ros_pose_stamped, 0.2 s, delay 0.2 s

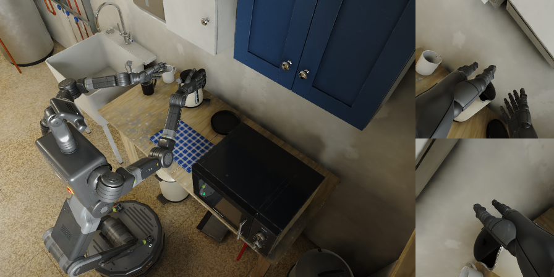R 739 80 1116, 44 89 -16, 88 -45 -10, 49, tips 68 87 87, 34 145 94, 6 157 97, -23 148 93, -49 123 83. L 640 148 1134, 50 -84 -18, -84 -53 14, 47, tips 69 -87 86, 34 -143 97, 6 -157 98, -23 -147 95, -49 -124 82. Camera -132 -910 2261, 44 42 -80, 68 -73 0
right_pose: {position: {x: 0.7386, y: 0.0798, z: 1.1157}, orientation: {x: -0.667, y: -0.368, z: -0.531, w: 0.371}}
right_gripper: {position: 0.0487}
right_thumb: {thumb_x: 0.0684, thumb_y: 0.0875, thumb_z: 0.0868}
right_index: {index_x: 0.0343, index_y: 0.1452, index_z: 0.0943}
right_middle: {middle_x: 0.0056, middle_y: 0.1572, middle_z: 0.0975}
right_ring: {ring_x: -0.0231, ring_y: 0.1482, ring_z: 0.0930}
right_little: {little_x: -0.0489, little_y: 0.1229, little_z: 0.0833}
left_pose: {position: {x: 0.6396, y: 0.1482, z: 1.1345}, orientation: {x: 0.694, y: -0.332, z: 0.532, w: 0.354}}
left_gripper: {position: 0.0475}
left_thumb: {thumb_x: 0.0687, thumb_y: -0.0875, thumb_z: 0.0864}
left_index: {index_x: 0.0338, index_y: -0.1433, index_z: 0.0969}
left_middle: {middle_x: 0.0056, middle_y: -0.1565, middle_z: 0.0976}
left_ring: {ring_x: -0.0231, ring_y: -0.1468, ring_z: 0.0950}
left_little: {little_x: -0.0493, little_y: -0.1238, little_z: 0.0821}

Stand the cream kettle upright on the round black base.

right_pose: {position: {x: 0.7407, y: 0.0872, z: 1.0803}, orientation: {x: -0.671, y: -0.365, z: -0.526, w: 0.374}}
right_gripper: {position: 0.0488}
right_thumb: {thumb_x: 0.0692, thumb_y: 0.0872, thumb_z: 0.0869}
right_index: {index_x: 0.0339, index_y: 0.1457, index_z: 0.0932}
right_middle: {middle_x: 0.0057, middle_y: 0.1575, middle_z: 0.0977}
right_little: {little_x: -0.0492, little_y: 0.1240, little_z: 0.0817}
left_pose: {position: {x: 0.6802, y: 0.1417, z: 1.0905}, orientation: {x: 0.693, y: -0.333, z: 0.531, w: 0.355}}
left_index: {index_x: 0.0342, index_y: -0.1458, index_z: 0.0932}
left_middle: {middle_x: 0.0058, middle_y: -0.1563, middle_z: 0.0978}
left_ring: {ring_x: -0.0229, ring_y: -0.1477, ring_z: 0.0940}
left_little: {little_x: -0.0493, little_y: -0.1239, little_z: 0.0821}
